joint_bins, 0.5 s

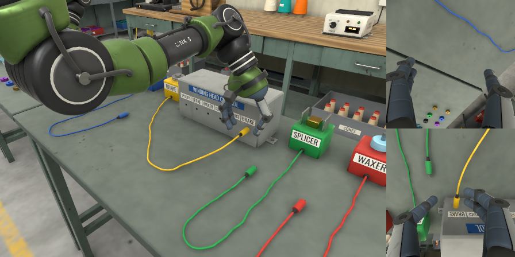R joints 21 7 88 -38 -87 -96, 476 -442 953, 5 1 -100, 25 97 2, 50, tips 0 -34 146, 12 33 147, -12 33 147. L joints -3 48 28 2 -116 3, 637 187 988, 0 0 -100, -100 0 0, 126, tips 0 75 145, 12 -74 147, -12 -74 147. Torso joints 816. Base. Camera -90 -527 1304, 79 31 -54, 34 -94 -3

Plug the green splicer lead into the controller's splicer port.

149 108 132 128 153 125 102 128 128 128 128 128 128 128 128 128 128 130 124 128 130 128 255 128 128 128 128 128 128 128 128 128 128 128 128 128
